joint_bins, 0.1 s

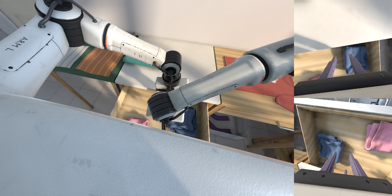R joints 97 3 -116 122 -107 82 -60, 317 -42 799, 28 -19 -94, 0 98 -20, 53. L joints 93 11 -110 97 -93 59 87, 415 -48 800, 6 -20 -98, 0 -98 20, 53. Torso joints 322. Base. Head 14 60. Camera 134 17 1274, 48 12 -87, 25 -97 0

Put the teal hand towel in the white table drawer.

131 128 132 127 133 129 126 106 131 130 130 129 131 131 126 106 128 128 128 128 128 128
